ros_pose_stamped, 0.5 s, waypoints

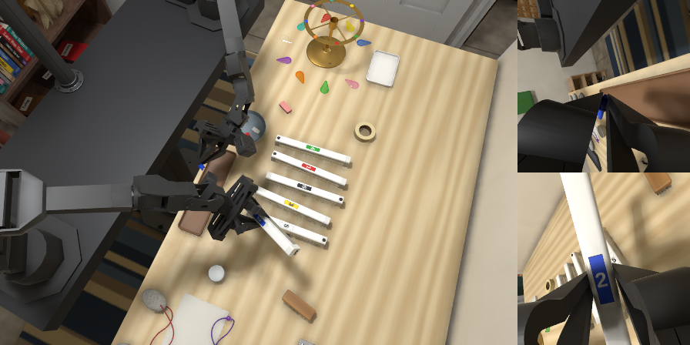R 535 -153 144, 66 27 -71, -20 -84 -50, 20. L 321 -76 97, -25 -79 -56, 46 41 -79, 5. Camera 619 -329 930, -17 33 -93, 90 44 -1
right_pose: {position: {x: 0.5350, y: -0.1529, z: 0.1438}, orientation: {x: -0.905, y: 0.183, z: -0.320, w: 0.212}}
right_gripper: {position: 0.0204}
left_pose: {position: {x: 0.3212, y: -0.0757, z: 0.0969}, orientation: {x: 0.274, y: 0.838, z: -0.471, w: 0.004}}
left_gripper: {position: 0.0049}

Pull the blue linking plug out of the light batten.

right_pose: {position: {x: 0.5369, y: -0.1528, z: 0.1466}, orientation: {x: -0.920, y: 0.149, z: -0.309, w: 0.190}}
right_gripper: {position: 0.0104}
left_pose: {position: {x: 0.3219, y: -0.0531, z: 0.0834}, orientation: {x: 0.231, y: 0.861, z: -0.453, w: -0.002}}
left_gripper: {position: 0.0000}
